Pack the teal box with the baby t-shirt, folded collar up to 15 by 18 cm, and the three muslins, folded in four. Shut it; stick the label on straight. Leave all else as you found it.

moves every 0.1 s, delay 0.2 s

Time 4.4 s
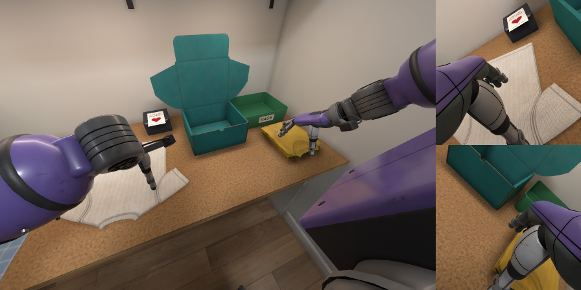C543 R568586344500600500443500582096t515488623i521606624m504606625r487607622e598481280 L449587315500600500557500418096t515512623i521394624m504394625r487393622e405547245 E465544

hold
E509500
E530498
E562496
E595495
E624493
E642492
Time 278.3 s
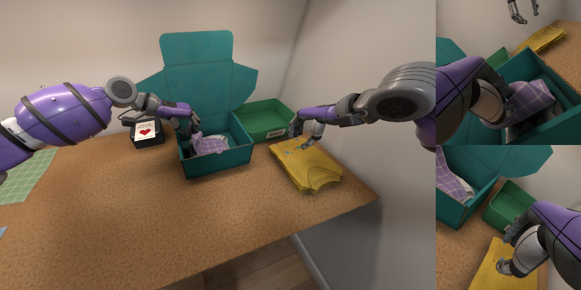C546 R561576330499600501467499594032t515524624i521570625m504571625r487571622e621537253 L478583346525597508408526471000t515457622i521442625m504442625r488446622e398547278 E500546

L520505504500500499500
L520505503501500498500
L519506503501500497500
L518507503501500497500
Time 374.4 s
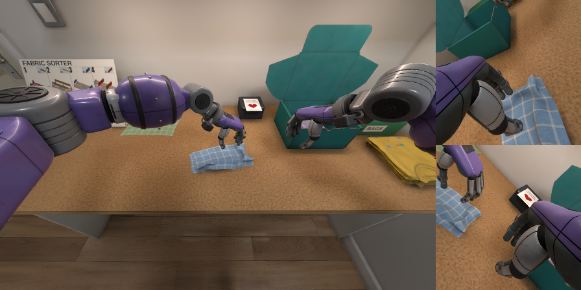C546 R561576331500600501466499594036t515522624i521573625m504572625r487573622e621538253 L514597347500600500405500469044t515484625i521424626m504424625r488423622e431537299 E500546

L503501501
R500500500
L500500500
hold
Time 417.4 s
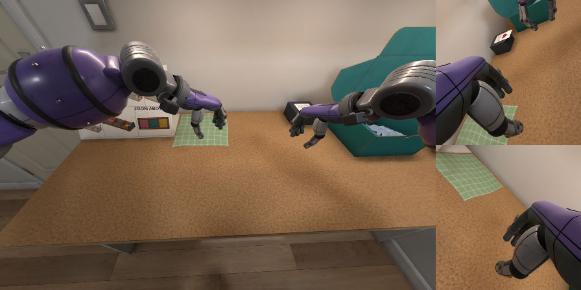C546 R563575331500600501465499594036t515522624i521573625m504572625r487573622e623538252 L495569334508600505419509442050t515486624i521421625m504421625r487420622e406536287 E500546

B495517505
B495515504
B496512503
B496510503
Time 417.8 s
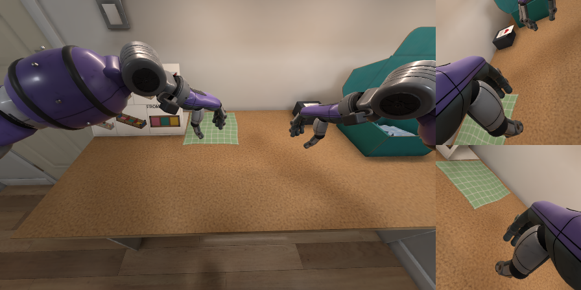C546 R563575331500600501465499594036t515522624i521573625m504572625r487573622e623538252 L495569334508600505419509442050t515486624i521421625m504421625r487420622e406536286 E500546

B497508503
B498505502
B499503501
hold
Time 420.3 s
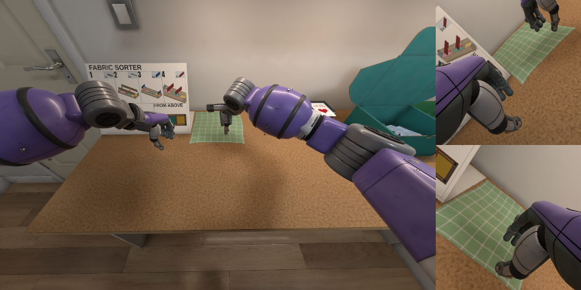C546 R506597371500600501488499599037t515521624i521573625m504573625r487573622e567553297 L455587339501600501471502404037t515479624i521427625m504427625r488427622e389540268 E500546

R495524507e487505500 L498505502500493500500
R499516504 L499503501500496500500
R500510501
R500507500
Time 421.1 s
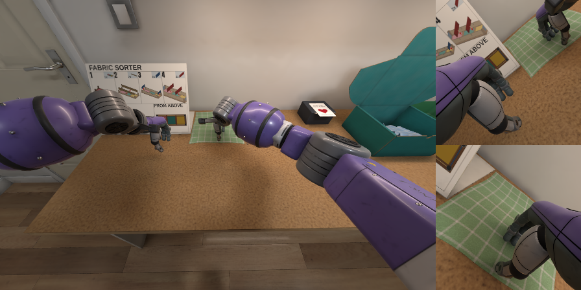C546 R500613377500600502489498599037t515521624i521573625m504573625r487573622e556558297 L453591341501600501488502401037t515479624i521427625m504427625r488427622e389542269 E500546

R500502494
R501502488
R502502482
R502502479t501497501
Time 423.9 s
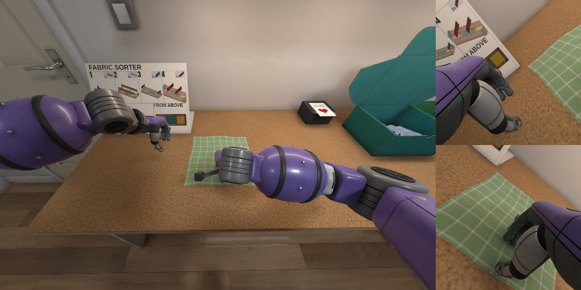C546 R503612324499600502489498599037t515521624i521573625m504573625r487573622e581569284 L453590341501600502487502401037t515479624i521427625m504427625r488427622e389542269 E500546

R502494500e501494503 L505503501
R503486501e502490504 L511506503
R506482505500501500500t500501500e504490504 L517508504500498501500
R510485507500502500500t500503499e506491502 L520509505500496501500
R518488511500503500500 L522509505500495500500
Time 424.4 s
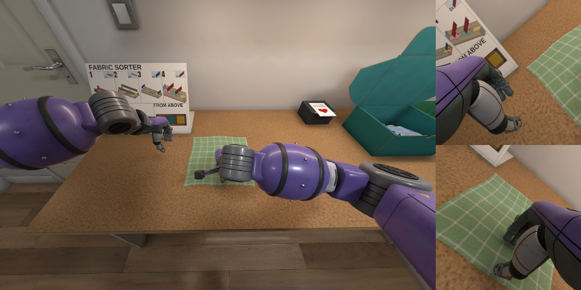C546 R504609324500600501490499599041t515517625i521573625m504573625r487573622e581567285 L455592341501600501487501401037t515479624i521427625m504427625r488427622e391543271 E500546

R523489516500504500500 L523509505500494500500e518505518
R527493519500504500500t499501500 L523509504500494500500
R528494521500504500500 L522509504500495500500
R526497520500503500500 L520511503500496500500
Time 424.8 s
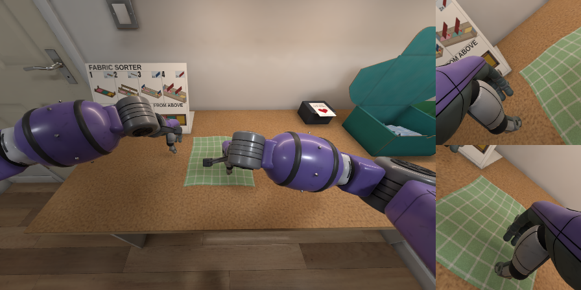C546 R510604329500600501494499600038t516520624i521573625m504573625r487573622e586563285 L464595343500600501495501400037t515479624i521427625m504427625r488427622e398546278 E500546

R523500521 L519513503500497500500
R519505521500501500500 L517516503
R516508522 L514517503
R512510518 L510515503
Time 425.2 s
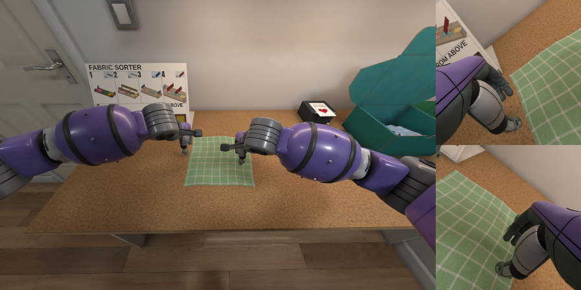C546 R521603337500600501498499600037t515521624i521573625m504573625r487573622e592560282 L473600345500600501501501400037t515479624i521427625m504427625r488427622e406549284 E500546

R508508513e501498500 L508512501
R504505506 L504506501
R501501502
hold
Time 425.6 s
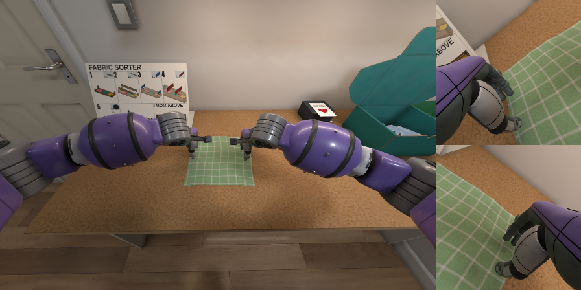C546 R527606345500600501498499600037t515521624i521573625m504573625r487573622e593560281 L477606346500600501501501400037t515479624i521427625m504427625r488427622e410553286 E500546

hold
R499508501 L500508500
R499516501 L500516500
R499515501 L500515500
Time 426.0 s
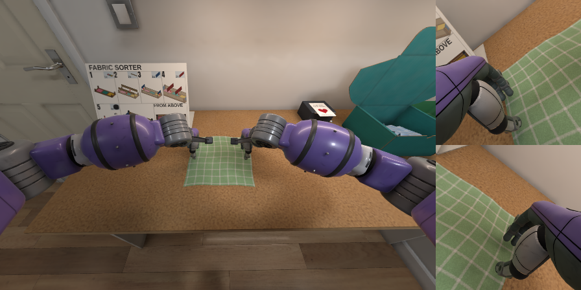C546 R527607346500600501498499600037t515521624i521573625m504573625r487573622e593560281 L478607346500600501501501400037t515479624i521427625m504427625r488427622e410553286 E500546

R500508501 L500508500
R500506500 L500505499e501499501
R500505500 L500505500
R500503500
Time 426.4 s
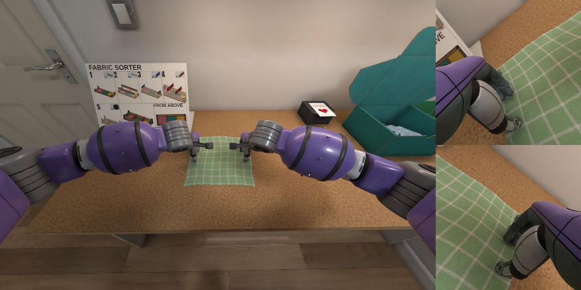C546 R527612346500600501498499600037t515521624i521573625m504573625r487573622e592562281 L478612346500600501501501400037t515479624i521427625m504427625r488427622e411556285 E500546

Rt501500500
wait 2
Rt501502500r500496500 Lt500498500r500504500
Rt501507499i500496499m500498499r500495500 Lt501493499i500503500m500502500r500505500
Rt502513498i499493499m500497499 Lt501487498i500506499m500503499
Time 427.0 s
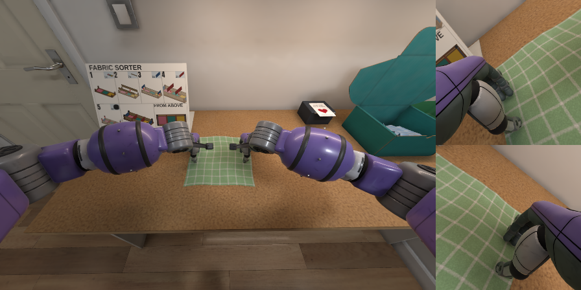C546 R526612346499600501498499600037t514521624i521573625m504573625r487573622e592563281 L478612346500600501501501400037t515479624i521427625m504427625r488427622e411555286 E500546

Rt502514497m500496499 Lt501485497i500507499m500504499
Rt502512498i500495500m500497500r500499500 Li500507499m500504499r500502500
Rt500492502i500505501m500501501r500504500 Lt500498500i500504500m500503500r500503500
Rt499488503i500507502 Lt499512503i500496501m500498501r500496500
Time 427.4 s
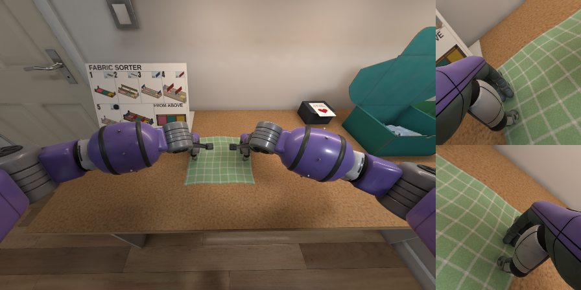C546 R526613346499600501498499600021t516532622i521566624m504570624r487568622e592563281 L478612346500600501501501400021t516467622i521432624m504430624r488431622e411556286 E500546

Rt499491502m500501502r500502500 Lt499511503m500498501r500497500
Rt499493501i501503501m500500501
Rt499494501 Lt500506501i500497501
Rt499494501 Lt500507501
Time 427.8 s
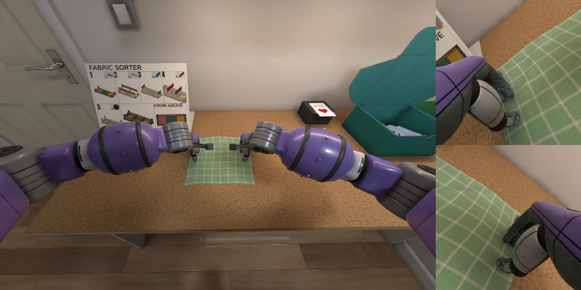C546 R526612346499600501498499600028t515527624i521570626m504571625r487571622e592563281 L478612346500600501501501400026t515471624i521430625m504430625r488430622e411556286 E500546

Rt499497501i500499500r500497500 Lt500504501i500500501m500502501r500501500
Rt500503500i500495499m500498500r500493500 Li500501500
Rt500509498i499492498m500497499 Lt500498500i500502500m500501500r500505500
Rt501511497i499492498m500496499 Lt500493499i500505499m500502499r500506500
Rt501508498i500496499r500498500 Li500504499
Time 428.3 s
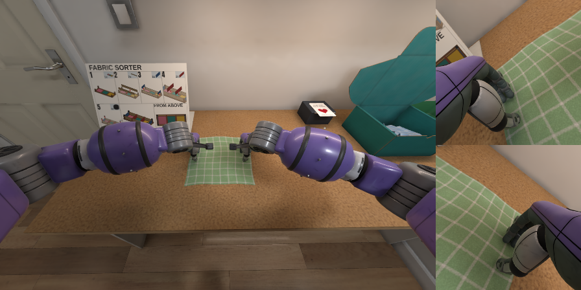C546 R526612346499600501498499600027t515526624i521568625m504570625r487566622e592563281 L478612346500600502501502400027t515474624i521431626m504431626r488431622e411555286 E500546

Rt500501500i500500501 Lt500496499r500503500
Rt499490503i500506502m500501501r500505500
Rt499492502i500504501m500500501r500504500 Lt500498500i500499500r500501500
Ri500504501 Lt500499500r500499500
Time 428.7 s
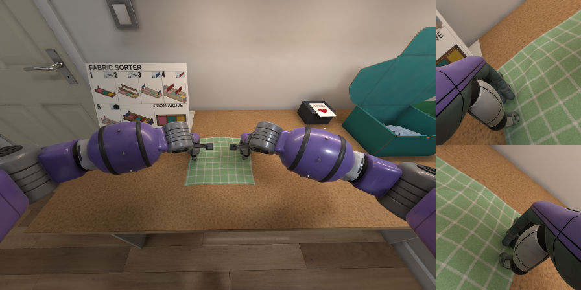C546 R527613346500600502498498600016t516534622i521563625m504567625r487563622e592563281 L478612346500600501501501400022t515471624i521435625m504433625r488437622e411555286 E500546

Rt499494501i501503500 Lt500501501r500497500
Lt500502501i500499501r500496500
Rt500497501i500501500m500498500r500499500 Lt500501501i500500501m500502501r500498500
Rt500502500i500497500m500499500r500494500 Lt500496499m500501500r500503500
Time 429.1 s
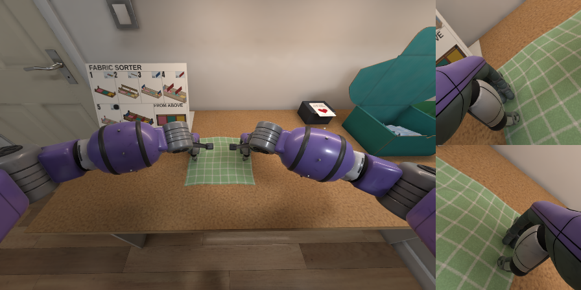C546 R527612346500600502498498600022t515529624i521566625m504567625r487567622e592563281 L478612346500600501501501400023t515471624i521434625m504433625r488435622e411555286 E500546

Rt501508498i499493499m500498499 Lt501490498i500504499m500502500r500505500
Rt501512497i500492498m500497499 Lt501489497i500505498m500503499
Rm500497499 Lt500495499i500504499m500502500
Rt500504499r500499500 Lt500501500i500501500m500501500r500501500
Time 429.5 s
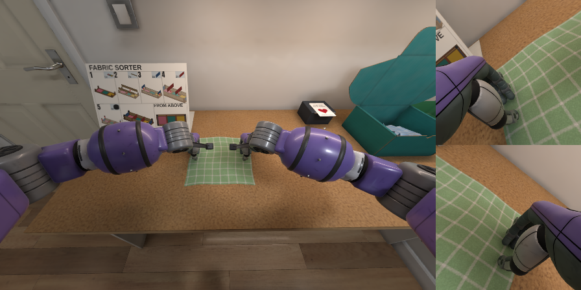C546 R526613346500600501498499600016t515533623i521563625m504566625r487562622e592563281 L478612346500600501501501400016t515466623i521435625m504434625r488437622e411555286 E500546

Rt499489503i500506502m500501501r500505500 Lt500503501r500501500
Rm500502502 Lt500503501i500499500
Lt500503501i500498500r500501500
Rt499493502i500504501
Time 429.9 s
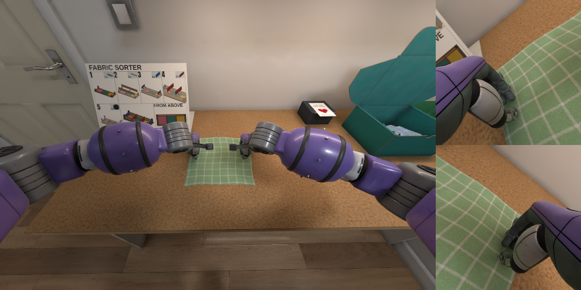C546 R527613346500600501498499600012t516535623i521561624m504564624r487564622e592563281 L478612346500600501501501400013t516464623i521438625m504435625r488439622e411556286 E500546

Rt499493502i500504501 Li500499501m500500501
Rt499493502
Rt499492501m499503501 Lt500503501
Rt500492501 Lr500501500
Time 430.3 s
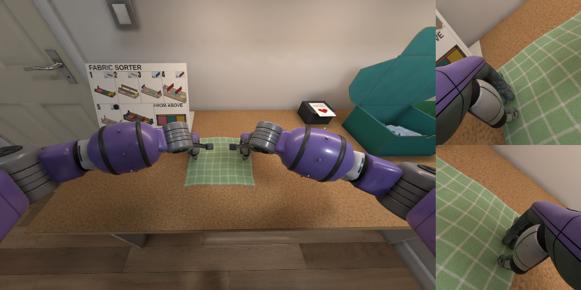C546 R527612346500600501498499600018t515532624i521565626m504565625r487566622e592563281 L478612346500600501501501400014t516465623i521437625m504436625r488440622e411556286 E500546

R501501499t500491501 L499501499t500501500
R501498499m500502501 L499497499
R501495499t499490501i500503500m500505501r500503500 L500495499r500499500
R500494498t500495500m500504500 L500494499t500503501i500498500m500499500r500496500
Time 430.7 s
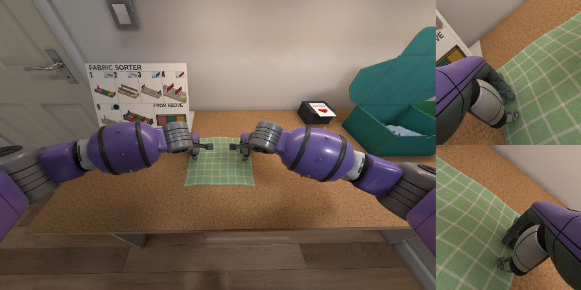C546 R527612346500600501498499600024t515527624i521567626m503566626r487566622e592563281 L478612346500600501501501400016t515467624i521436625m504435625r488441622e411555286 E500546

R500496497t500498499i500504499m500504499r500505500 L500496499t500507501i500496500m500496500r500491500
Rt500502500 Lt500510501i500493500m500494500r500489500
Rt500502500i500502500 Lt500508500m500495500
hold
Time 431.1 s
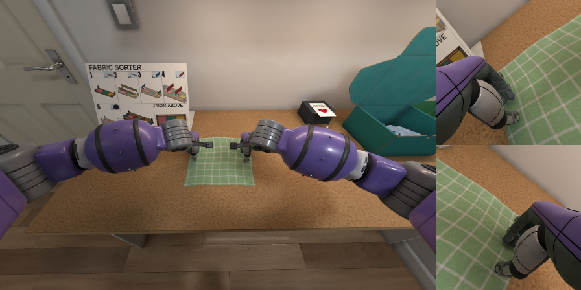C546 R527610345500600501498499600035t515521624i521570625m503571626r487571622e593562281 L478610346500600501501501400023t515472625i521433625m504433626r488434622e411555286 E500546

hold
hold
Rt500497500i500503500m501503500r500503500 Lt500503500i500497500m500497500r500497500
hold
Rm500502500
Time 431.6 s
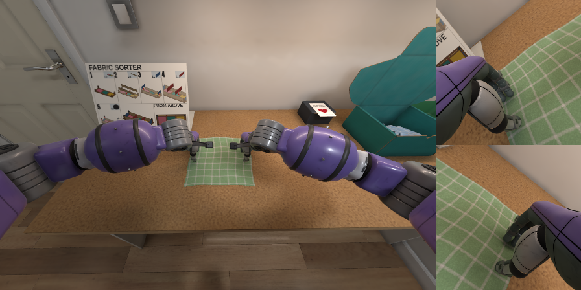C546 R527611345500600501498499600034t515522625i521572626m504572625r487572622e593562281 L478610346500600501501501400034t515478624i521429625m504429626r488428622e411555286 E500546

hold
Rt500497500i500503500m500503500r500503499 Lt500504500i500497500m500496500r500496500
hold
hold
Rr500501500 Lt500501500i500499500
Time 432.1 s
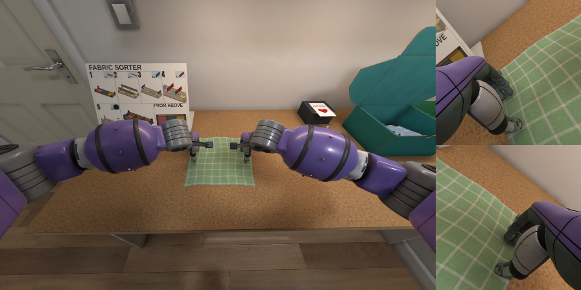C546 R527611345500600501498499600043t515518625i521576626m504576625r487576622e593562281 L478610346500600501501501400043t515482625i521425625m504424626r487424622e411555286 E500546

Rt500496500i500503500m500503500r500503500 Lt500503500i500496500m500497500r500497500
hold
hold
hold
R500501500 L500501500
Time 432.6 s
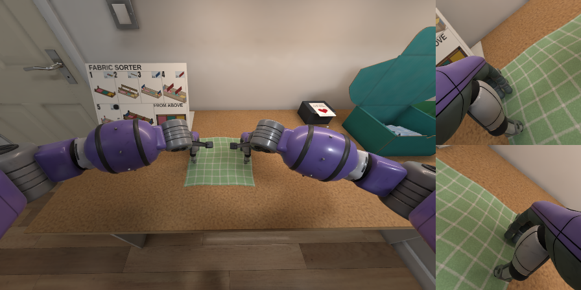C546 R527611345500600501498499600050t515514625i521579626m504579625r487580621e593562281 L478610346500600501501501400050t515486625i521420625m504420626r487420622e411555286 E500546

R500503500 L500504500
R500506500 L500506500
R500507500 L500506500
R500505500 L500505500
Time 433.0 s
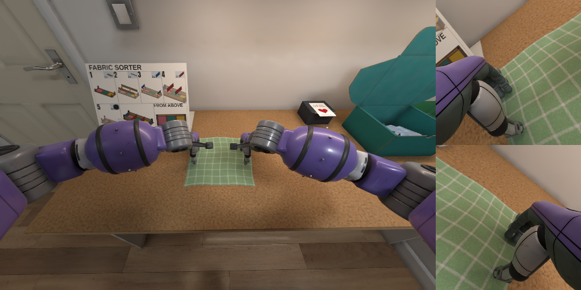C546 R527611345500600501498499600051t514513625i521580626m504580625r487580621e593562281 L478611346500600501501501400052t515486625i521420625m504420626r487419622e411555286 E500546

hold
Rt501500500
R500503500
Lm500499500
hold
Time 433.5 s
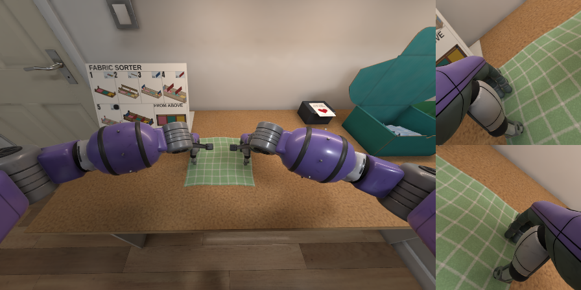C546 R527612345500600501498499600052t514513624i521580626m504580625r487580621e593563281 L478612346500600501501501400052t515487624i521420625m504420625r487419622e411556286 E500546

Lm501499500
Rt501503500i500498500m500499500r500496500 L500503499t501497500i500501500m500501500r500505500
R500503499t501509499i500495499m500498499r500494500 Lt501492500i500504500m500503500r500506500
R500503498t501514498i500492499m500496499 L500503498t501487498i500507499m500504499
R500503498t502516498i500493499m500495499r500497500 L500503498t502484498i500508499m500505499r500503500
R500503499t501514498i500494499m500495499r500497500 L499503498t501486498i500507499m500505499r500503500
R500502498t501509499i500495500m500495500r500495500 Li500506500m500505500r500504500
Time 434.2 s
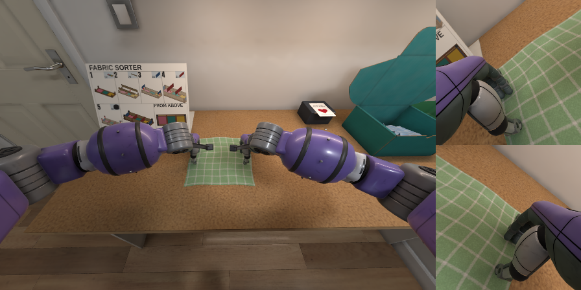C546 R527613345500600501498499600040t515520624i521573625m504577624r487575621e593563281 L478612345500600501501501400041t515480624i521425625m504422625r487425622e411556286 E500546

Rm500496500r500495500 L500502498m500505500r500505500
R501502498t500500501m500497501r500495500 L500502497t500500501r500505500
R501502498t500498501i500499500r500498500 L500502497t500502501i500502500r500503500
R500502497t500495501i500501500m500500501r500501500 L500502497t500505501i499500500m500499501r500499500
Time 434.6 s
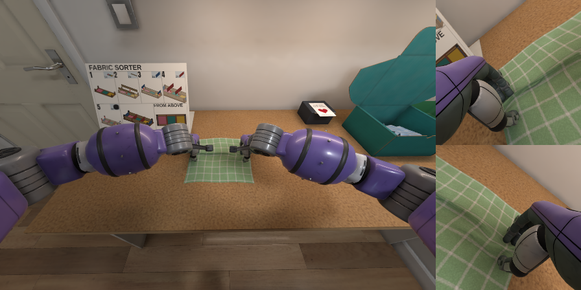C546 R527613344500600501498499600024t516531622i521569625m504572624r487570621e593563280 L478612345500600502501502400025t516469622i521429625m504429624r487430622e411556285 E500546

Rt499492502i500504501m500501501r500505500 Lt500508501i500498500m500498501r500496500
Rt499491501i500505500 Lt499508501r500495500
Rt499492501i500503500m500501500 Lt499508501m500498500
Rt500492501i500501500 Lt499508501
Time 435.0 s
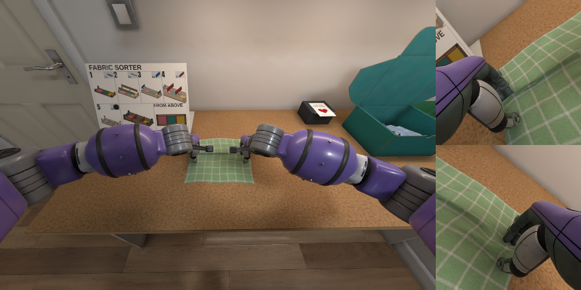C546 R527612344500600502498498600029t515527624i521571625m504572625r487571621e593563280 L478612344500600502501502400030t516474623i521428625m504428625r487429622e410556285 E500546

Rt500492501
Rt500492501 Lt500507501
Rt500492501 Lt500507501
Rt500492501 Lt500507501
Rt500492501
hold
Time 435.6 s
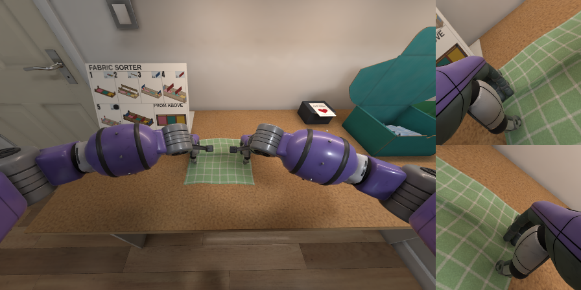C546 R527612344500600501498499600036t515522624i521573625m504573625r487573621e593563280 L478612344500600501501501400036t515479624i521428625m504427625r487427622e410556285 E500546

Rt500497501i500499500m500498500r500499500 L500503498t500502500i500501500m500502500r500502500
Rt500504500i500498500m500499500r500495500 Lt500497500m500501500r500505500
R500503498t501510498i500495499m500497499 Lt501492499i500504500m500502500
Rt501515497i500492499m500496499r500495500 Lt501486497i500507499m500503499
Rt501511498i500495499 L499503499r500502500
Rt500504499i500498500m500498500r500497500 Lt501493499m500503500r500503500
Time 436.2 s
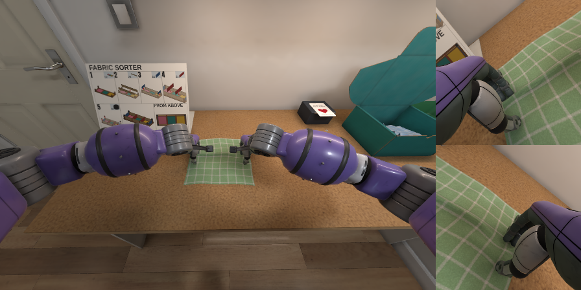C546 R526612343500600501498499600032t515523624i521570625m504571625r487569621e593563280 L478612344500600501501501400033t515477624i521429625m504428625r487431622e410556285 E500546

R500502499t500499501m500498501r500497500 L500502499t500501501i499502500r500503500
Rt500497501i500501501m500499501 Lt499504501i499501500r500503500
Rt500497501 Lt499504501r500501500
Rt500495501i500502500m500501500r500502500 L500502498t500505501i500498500m500499500r500498500
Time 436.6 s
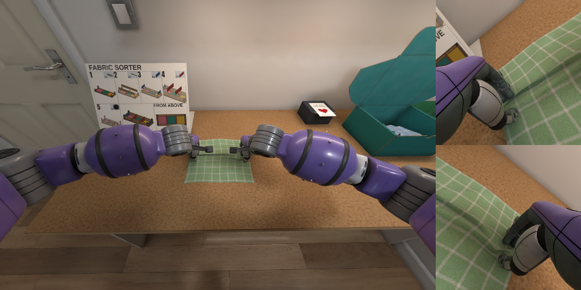C546 R527613343500600501498499600019t516533622i521565624m504568624r487565621e593563280 L478613344500600501501501400019t516466622i521434624m504431624r488434622e410556285 E500546

Rt499493501i500504500r500505500 Lt500507502i500497501m500499501r500495500
Rt499492501r500506500 Lr500495500
Rt499493502i500501501m500500501r500502500 Li500499501m500501501r500498500
R501502498t499494502
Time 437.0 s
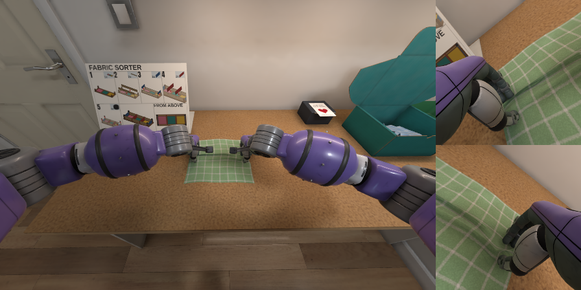C546 R527613343500600502498498600022t516531623i521567625m504569625r487566621e593563280 L478612344500600502501502400023t515470623i521432625m504431625r487433622e410556285 E500546

Rt500500501r500495500 Lt499505501r500501500
Rt500506499i500496499m500498499r500495500 L500503498i501500500m500501500
Rt500507499i500495499m500497499r500495500 Lt500502501i501501500r500503500
R500503499 Li500502500m500503500r500502500
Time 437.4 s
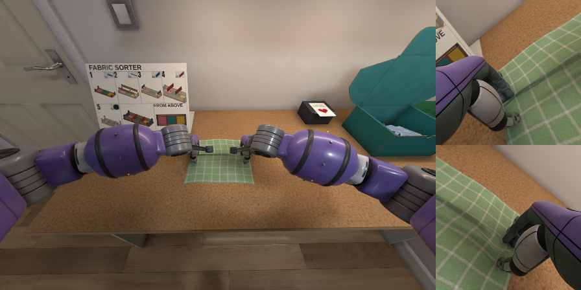C546 R527612343499600501498499600025t515528624i521569626m504569626r487568621e593563279 L478612344500600502501502400026t515472624i521432626m504431626r488431622e410556285 E500546

R500503499t501506499m500498500 L500503498t500500501i500503500m500504500r500502500
Rt501509498i500496499m500497500r500499500 Lt500496499i500503499m500502499r500505500
Rt501507498i500497499r500498500 L500503498t501490498i500506499m500503499r500506500
Rt501506498i500497499m500497499 Lt501488496i499507498m500504498r500506500
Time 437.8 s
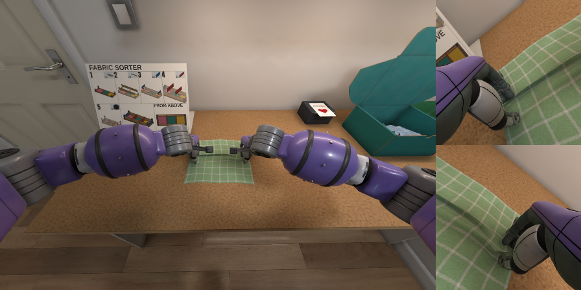C546 R527613342500600501498499600017t515533623i521564625m504566625r487563621e594563280 L478612343500600501501501400023t515471624i521433626m504433626r488433622e410556285 E500546

R500502499m500497500r500498500 Lt501488496i499507498r500503500
R501502498t500501500m500498500 L499502499t501493498r500502500
Lt500498500i500502500
Rt500499501i500500501 Lt500500501m500500501
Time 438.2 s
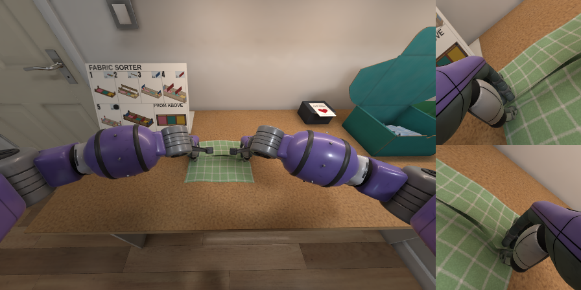C546 R527613342500600501498499600007t516540621i521560624m504564624r487561621e594564279 L478613343500600501501501400006t516460621i521440624m504438624r488440622e410556284 E500546

Rt499498501i500501501r500499500 Lt500502501i500501500r500501500
R500502500t499497501i500502501 Lt500503501
Rt499497501m500499501r500498500 Lt500504501i500500501r500502500
Rt500500501i500501500m500498500 Lt500501500i500501500m500501500
